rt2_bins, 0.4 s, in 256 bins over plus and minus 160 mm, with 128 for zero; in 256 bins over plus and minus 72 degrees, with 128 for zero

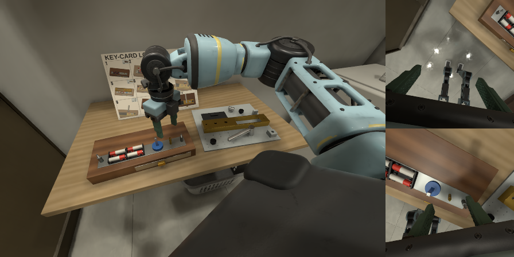R 521 -214 124, 1 1 -100, 30 -95 0, 63. L 404 154 283, 0 0 -100, 0 -100 0, 110. Base. Head -40 43. Camera 198 -53 450, 55 -47 -69, -65 -76 0

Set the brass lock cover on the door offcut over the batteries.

0 112 60 129 128 128 63 80 128 128 128 128 128 128 0 128 128 128 128 128
